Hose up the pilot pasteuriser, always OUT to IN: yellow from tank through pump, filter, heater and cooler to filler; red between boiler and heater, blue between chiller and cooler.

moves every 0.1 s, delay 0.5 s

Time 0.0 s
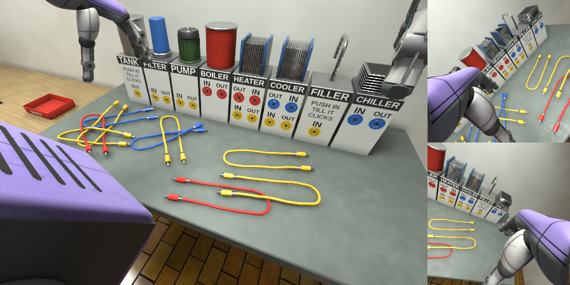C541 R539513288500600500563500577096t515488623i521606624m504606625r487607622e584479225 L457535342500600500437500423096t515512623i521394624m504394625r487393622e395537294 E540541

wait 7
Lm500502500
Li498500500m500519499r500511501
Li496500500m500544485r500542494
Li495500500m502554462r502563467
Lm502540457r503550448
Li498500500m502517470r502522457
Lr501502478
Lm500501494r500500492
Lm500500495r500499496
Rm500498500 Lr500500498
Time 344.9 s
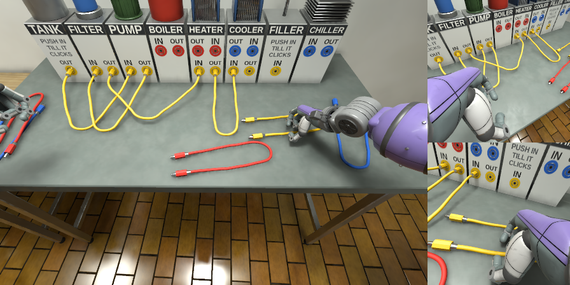C552 R560620355463593503507500600016t517525606i517569608m506543574r490540566e612551267 L400577317542587474483479404016t517475606i517431608m506457574r490460566e385563241 E500552

R486504502500499506500
hold
hold
R499501500i500499500
R493504498499494497500t500502499i500498499
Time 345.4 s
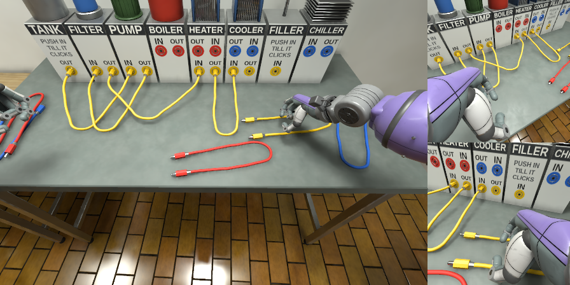C552 R549613356450587503506500600016t517525606i517569608m506543574r490540566e610552269 L400577317542587474483479404016t517475606i517431608m506457574r490460566e385563241 E500552

R487507495497488493500t501508498i501493497m500500498r500500498
R484509494496486491500t500502500i500498500m499500500r500501500
R483509494496486492500t501506498i501494498m500500499r500500498
R483510493496486492500t500498501i500502501m500500501r500500501
R485510494496486492500m500500501
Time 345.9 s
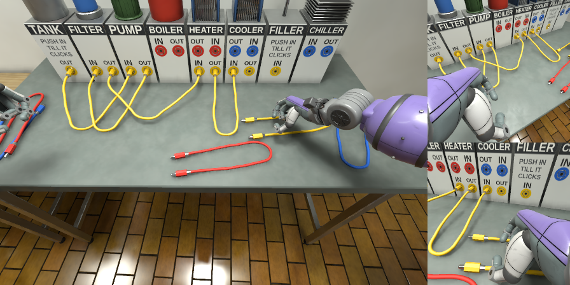C552 R545614356449586500502501600015t517526606i517568608m506543574r490540566e609552270 L400577317542587474483479404016t517475606i517431608m506457574r490460566e385563242 E500552

R490512496498491494500i499503502
R496513499
R500511500500500500500
R501507500
R500504501500501500500
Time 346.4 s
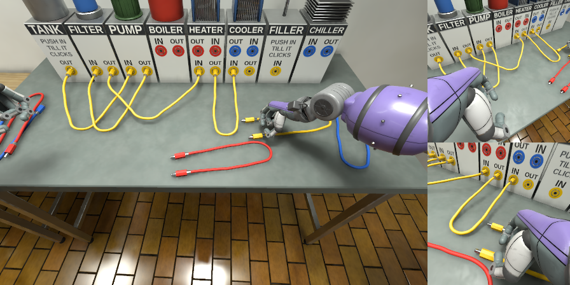C552 R538619352465592483477509597010t518530606i518565607m506543574r490540566e602552278 L400577317542587474483479404016t517475606i517431608m506457574r490460566e385563242 E500552

R500502503500502500500
R499502505500503500500
R499501508500504500500e496498505
R499501510500504500500
R499501511500505500500
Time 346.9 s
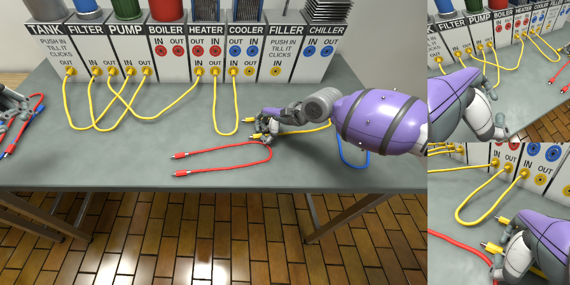C552 R537624352467593481475510596011t517528606i517566608m506543574r490540566e600555279 L400577317542587474483479404016t517475606i517431608m506457574r490460566e385563241 E500552

R499501511500505500500t499499501
R499501511501504501500
R499502507502502505500
R500503501504501510500
R501503498505501513500
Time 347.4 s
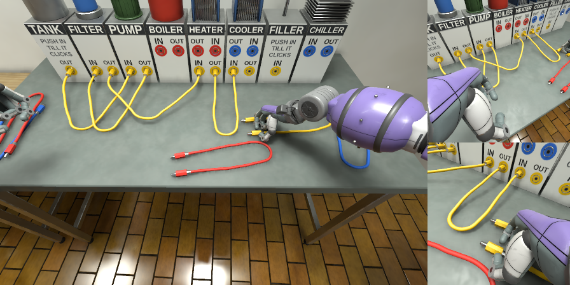C552 R536625356466592484482511598012t518528606i517566608m506543574r490540566e598554281 L400577317542587474483479404016t517475606i517431608m506457574r490460566e385563241 E500552

R501503498505500512500
R501503499503500508500
hold
Rt500501500
hold
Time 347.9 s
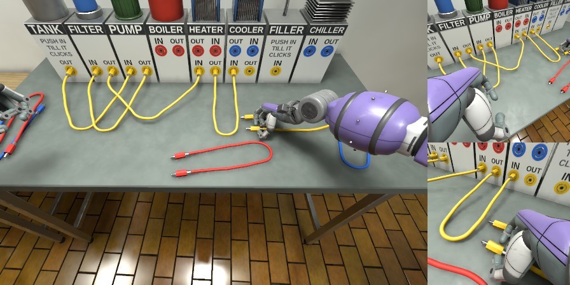C552 R536625359454588489485504599012t517527607i517566608m506543574r490540566e598558279 L400577317542587474483479404016t517475606i517431608m506457574r490460566e385563241 E500552

Rt500503500i500497500
Rt500505500i500495500
Ri501495500
Rt500498500i501495500
Ri501495500
Ri501494500
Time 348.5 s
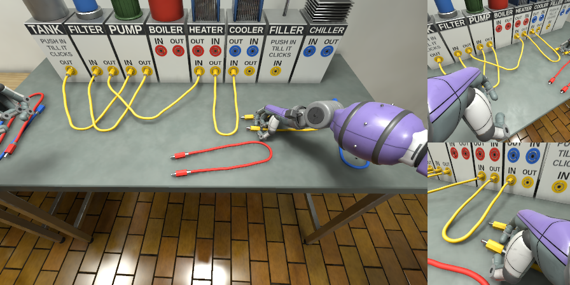C552 R535625359448585492485500599011t517528607i517566608m506543574r490540566e599560277 L400577317542587474483479404016t517475606i517431608m506457574r490460566e385563242 E500552

Rt500505498i500495497
Rt502518492i503486490m500500497r500500498
Rt503527485i505479483r500500497
Rt503528483i506477482m500500497
Rt502525486i505478485m500500497r500500497
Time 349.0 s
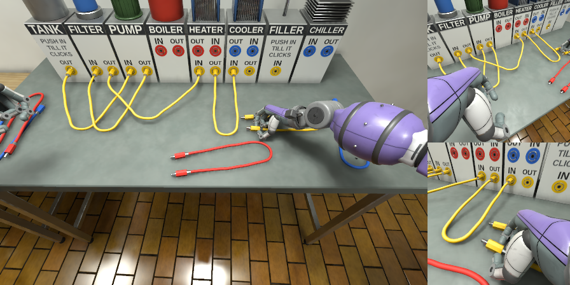C552 R536625359448585492485500599008t518528607i519558609m506543574r490540565e599560277 L400577317542587474483479404016t517475606i517431608m506457574r490460566e385563241 E500552

Rt503527484i506476483m500500497
Rt503527483i506476482m500500497r500500497
Ri506475481m500500497r500500497
Rm500500497
R499500500m500500497r500501497
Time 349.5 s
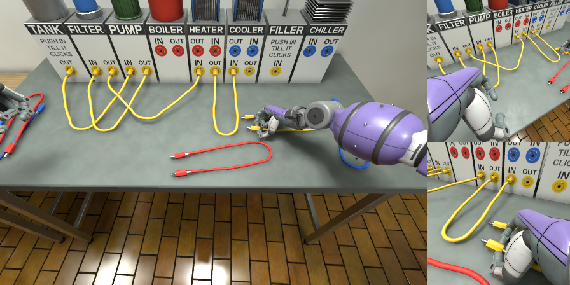C552 R536626359448585492485500599003t518533606i518557607m506543570r490541563e599560277 L400577317542587474483479404016t517475606i517431608m506457574r490460566e385563242 E500552

R499493500
R500484500m500501498r500501498
R500473500t502523486i505477484m500501498r500501498
R500464500t502519489i504480487m500501498r500501498e511480500
R500451500500501501500t501515492i503484491m500501498r500501498e513475499
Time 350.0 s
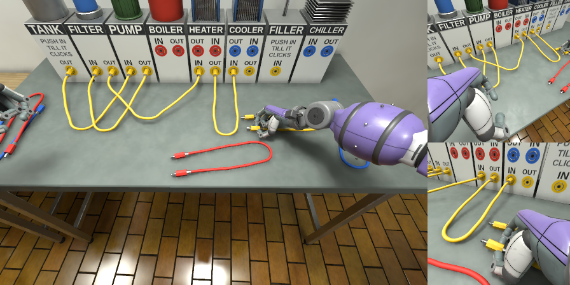C552 R536625358448585492485500599002t518534606i518558608m506544565r490541559e599560277 L400577317542587474483479404016t517475606i517431608m506457574r490460566e385563242 E500552

R500441500500502501500t502512494i503485492e514473497
R500437500500504502500t502514493i503484490e513473496
R500438499499506502500t503517491i504481488m500500501r500500501
R501435499499507503500t503519489i505479485
R501438498500508504500t504522487i506477483
